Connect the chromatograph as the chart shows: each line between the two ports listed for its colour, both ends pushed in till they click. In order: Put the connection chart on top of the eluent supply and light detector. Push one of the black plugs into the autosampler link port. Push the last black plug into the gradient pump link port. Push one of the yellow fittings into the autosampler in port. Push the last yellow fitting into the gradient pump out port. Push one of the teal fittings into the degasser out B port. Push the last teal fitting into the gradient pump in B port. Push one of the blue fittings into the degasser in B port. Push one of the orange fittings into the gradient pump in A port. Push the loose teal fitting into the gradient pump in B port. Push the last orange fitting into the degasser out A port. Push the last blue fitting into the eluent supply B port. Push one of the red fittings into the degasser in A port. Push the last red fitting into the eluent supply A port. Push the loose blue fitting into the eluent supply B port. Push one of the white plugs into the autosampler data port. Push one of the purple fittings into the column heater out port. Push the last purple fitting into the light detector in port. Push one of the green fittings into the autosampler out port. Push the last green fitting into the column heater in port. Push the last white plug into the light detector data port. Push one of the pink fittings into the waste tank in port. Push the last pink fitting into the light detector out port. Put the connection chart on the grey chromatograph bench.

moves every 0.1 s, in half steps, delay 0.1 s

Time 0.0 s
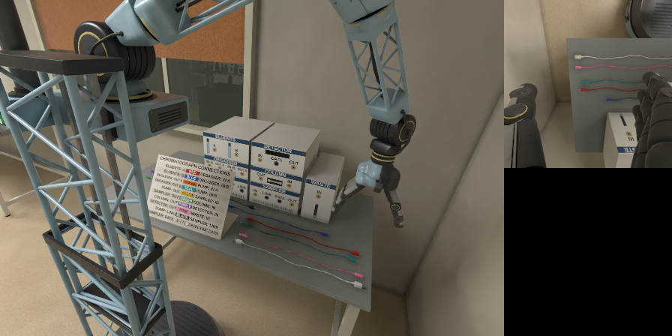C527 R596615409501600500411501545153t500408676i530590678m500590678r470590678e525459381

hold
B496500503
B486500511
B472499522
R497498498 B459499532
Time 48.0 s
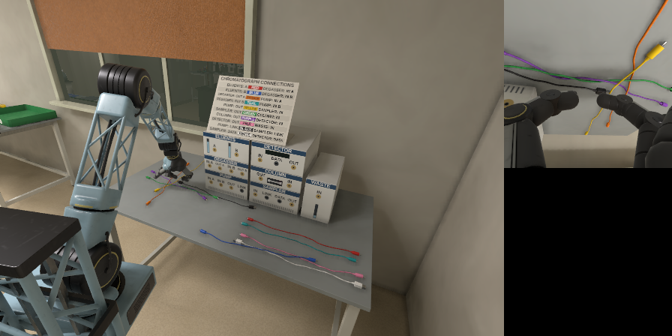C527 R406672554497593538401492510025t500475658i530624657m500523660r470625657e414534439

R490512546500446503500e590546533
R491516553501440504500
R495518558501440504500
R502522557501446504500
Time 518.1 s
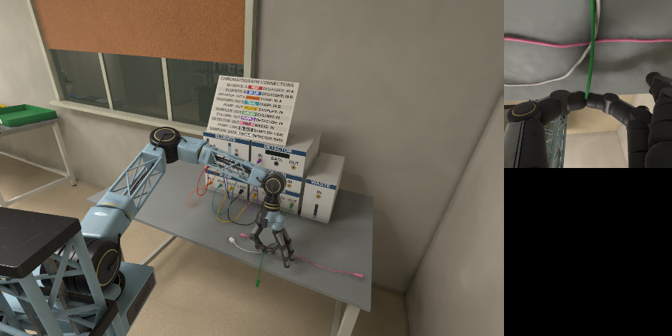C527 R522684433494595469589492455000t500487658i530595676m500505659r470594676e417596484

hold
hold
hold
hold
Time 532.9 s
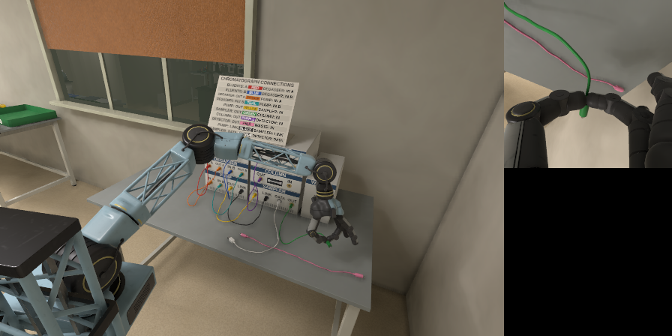C527 R577664432518596477594490533000t500486658i530595676m500507660r470595676e449579466

R463470530501428502500t500515491m500478485e442410474
R463474530501426502500t500516489m500475482e453410461
R465478530501428502500e462412451
R465482533503428500500e471418443
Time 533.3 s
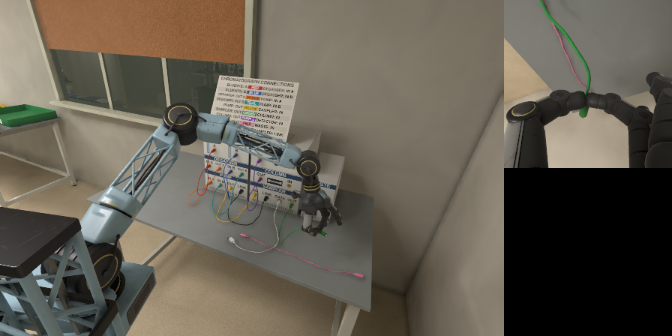C527 R569658439527596491563489577000t500486658i530595676m500507660r470595676e438560458

R467484535503428503500t500516489e483424438
R467486535503428503500e493430434
R468486536503426503500e500438433
R469488538503426503500e506448437
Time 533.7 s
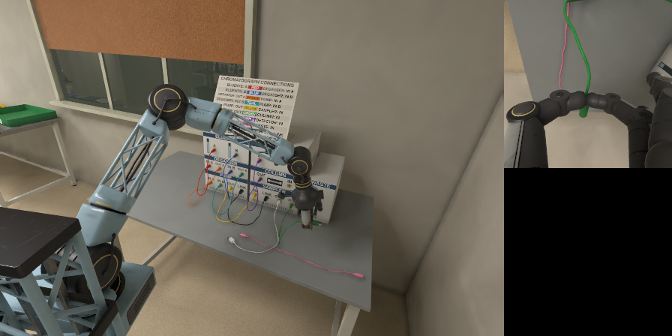C527 R562655447527596507515488598000t500486658i530595676m500507660r470595676e436545445

R469490538503428503500e512460441
R470492539504428505500e517470450
R470492542502428506500
R472494543501428504500
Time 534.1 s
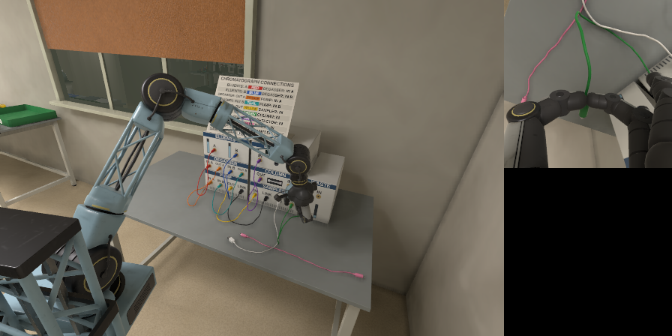C527 R555652455517596521462487592000t500486658i530595676m500507660r470595676e439538434

R473496548501428504500
R474496552501426504500e528506489
R476500561501426504500e528516502
R475504572501432504500e529524512
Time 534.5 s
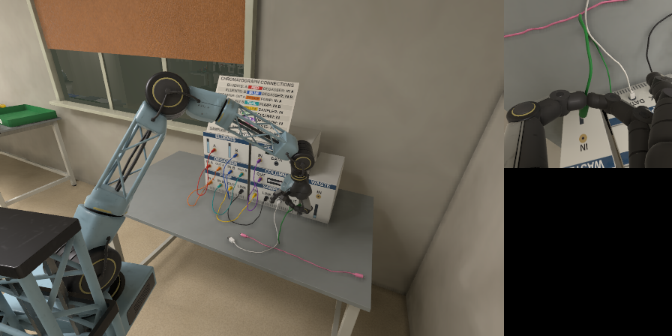C527 R549652466502597525421486559000t500486658i530595676m500507660r470595676e444539431

R482508585500446503500
R485514595500462503500
R490518594500480503500
R493516580t500515491i500499500m500477485r500499500e506532537
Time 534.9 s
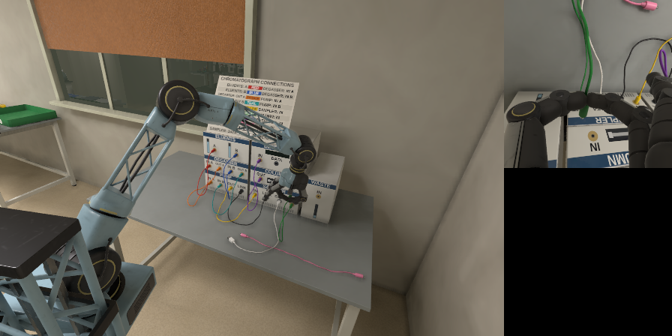C527 R545654485491597523405484527000t500486658i530595676m500507660r470595676e449546437

R496512562502500499500t500513492m500480487
R497508545t500511493i500498501m500483489r500498501
R499504523t500509495m500487493
hold
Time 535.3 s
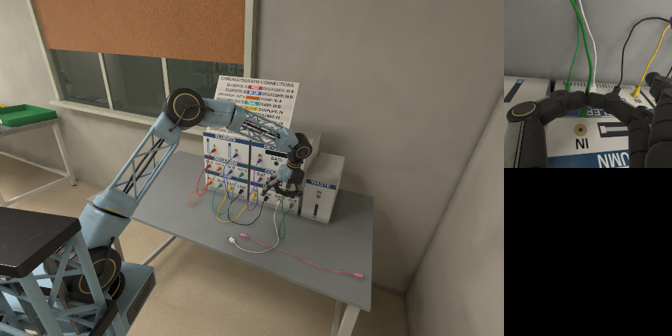C527 R544656497491597523405485526000t500486658i530593677m500507660r470593677e449550442

Ri500501500r500501500
Rm500487492
hold
R503498503
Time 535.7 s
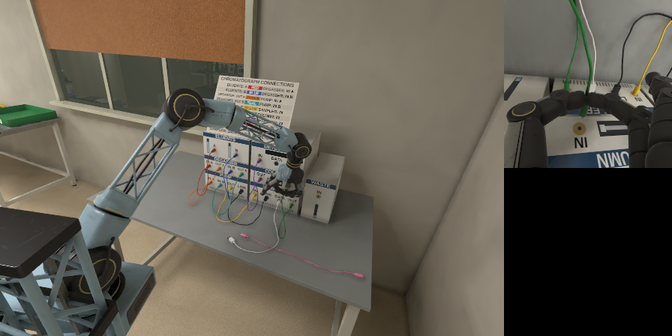C527 R544656497491597524405485526000t500486659i530594677m500507660r470594677e449550442

R510490515
R514486525
R511494522
R506502516503502500500
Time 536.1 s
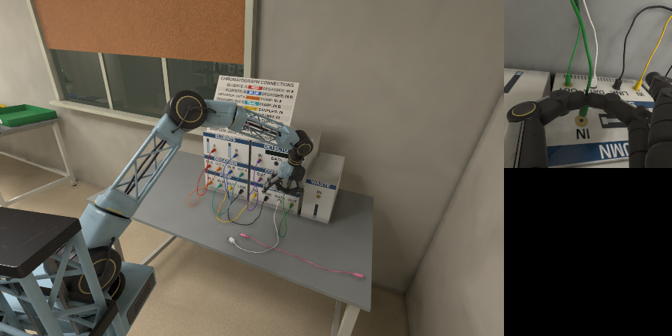C527 R546654501491597524405485526000t500486659i530594677m500507660r470594677e451552443

R503504513
R504500510
R502498509
R501496507t500510494m500485491
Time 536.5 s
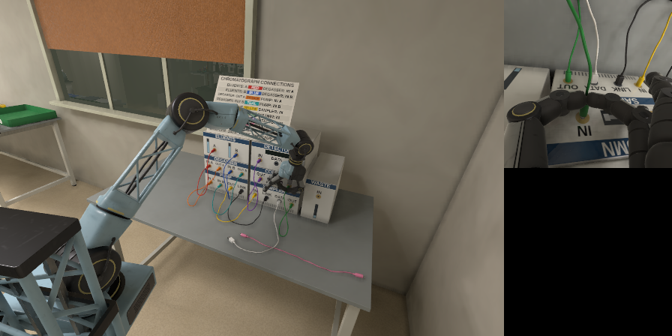C527 R547655503491596525405484527000t500486659i530594677m500507661r470594677e452553444

R501494507t500512492m500482488
Rt500514491m500480486
Rt500515490m500477484
Rt500517489m500475482
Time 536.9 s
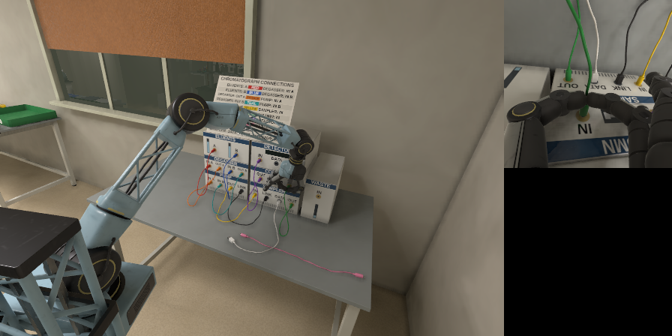C527 R547654503491596525405484527000t500486659i530594677m500507661r470594677e452553444

Rt500517488m500474481
hold
Rt500517488
R500494503
hold
R502494506
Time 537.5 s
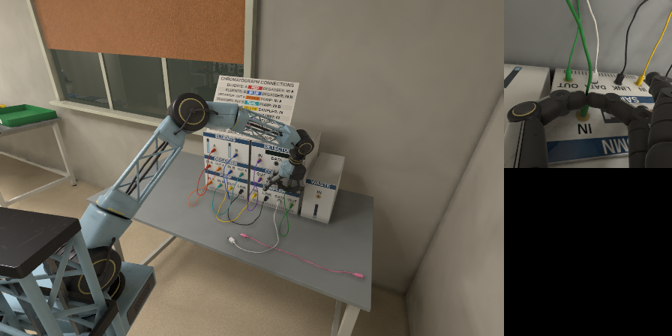C527 R547654503491596525405484527000t500486659i530594677m500507661r470594677e452553443

R505496512
R505496514
R505496514
R505496512
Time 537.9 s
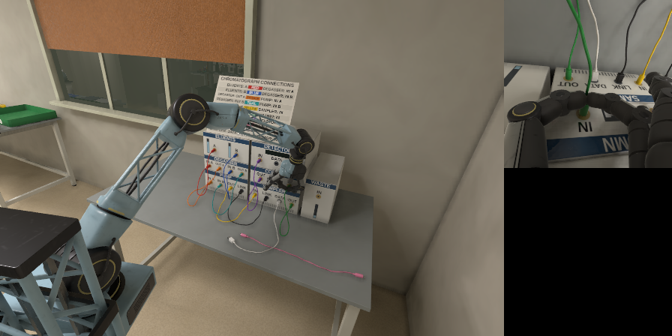C527 R547654504491597524405484527000t500486659i530594677m500507661r470594677e452554444

R503496513
hold
hold
R502498506t500516489i500502499m500475482r500502499
